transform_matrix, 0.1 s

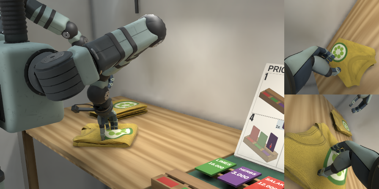R 351 53 20, 2 2 -100, 74 67 3, 78, tips 13 -6 103, 17 80 106, 4 89 105, -11 90 102. L 506 296 134, -8 2 -100, -98 17 8, 32, tips 13 -17 104, 18 -62 105, 3 -61 105, -10 -62 102. Base. Camera -329 -1055 465, 59 77 -23, 79 -62 -5
right matrix: -0.675 0.738 0.022 0.351 0.738 0.675 0.015 0.053 -0.004 0.026 -1.000 0.020; gripper: 0.078; thumb: 0.013 -0.006 0.103; index: 0.017 0.080 0.106; middle: 0.004 0.089 0.105; ring: -0.011 0.090 0.102
left matrix: -0.170 -0.982 -0.079 0.506 -0.985 0.169 0.015 0.296 -0.002 0.081 -0.997 0.134; gripper: 0.032; thumb: 0.013 -0.017 0.104; index: 0.018 -0.062 0.105; middle: 0.003 -0.061 0.105; ring: -0.010 -0.062 0.102
base: 0.000 0.000 0.000

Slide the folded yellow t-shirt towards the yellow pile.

right matrix: -0.742 0.671 0.011 0.344 0.671 0.742 0.011 0.056 -0.001 0.016 -1.000 0.018; gripper: 0.077; thumb: 0.014 -0.006 0.103; index: 0.017 0.078 0.106
left matrix: -0.170 -0.982 -0.079 0.506 -0.985 0.169 0.016 0.297 -0.002 0.081 -0.997 0.134; gripper: 0.033; thumb: 0.013 -0.016 0.104; middle: 0.004 -0.062 0.105
